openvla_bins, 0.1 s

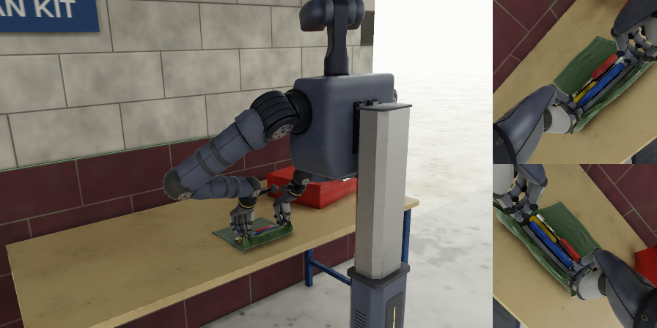R 153 237 1590, 14 98 16, -73 -1 68, 0, tips 18 44 122, 23 59 126, 4 57 125, -12 52 122, -27 53 109. L 6 259 1490, 10 98 14, 42 9 -91, 0, tips 17 -50 120, 24 -55 126, 5 -53 124, -13 -49 121, -28 -52 109. Base. Camera 697, -4 -97 -25

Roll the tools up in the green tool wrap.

128 128 129 124 129 124 0 128 128 128 128 128 128 128 128 128 128 128 128 128 128 128 126 128 129 122 129 127 0 128 128 128 128 128 128 128 128 128 128 128 128 128 128 128 128 128 128
